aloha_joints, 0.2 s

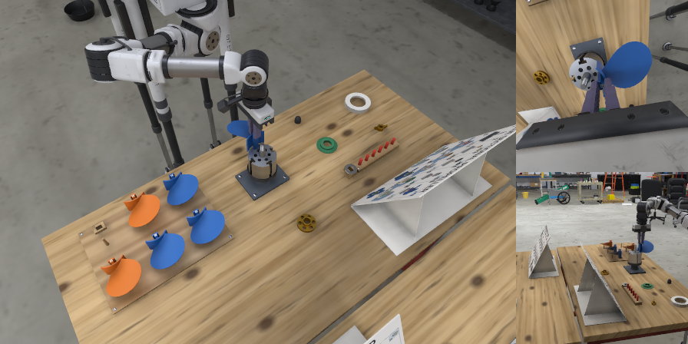R joints 72 109 -77 123 -67 91 142, 617 -47 193, -1 -1 -100, -100 -1 1, 11. Torso joints 638. Base. Camera 1177 -411 952, -48 32 -82, 57 82 -1
[1.263, 1.896, -1.344, 2.146, -1.173, 1.589, 2.482, 0.10, 0.638, 0.000, 0.000, 0.000]

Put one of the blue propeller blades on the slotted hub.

[1.260, 1.879, -1.382, 2.165, -1.208, 1.562, 2.490, 0.00, 0.638, 0.000, 0.000, 0.000]
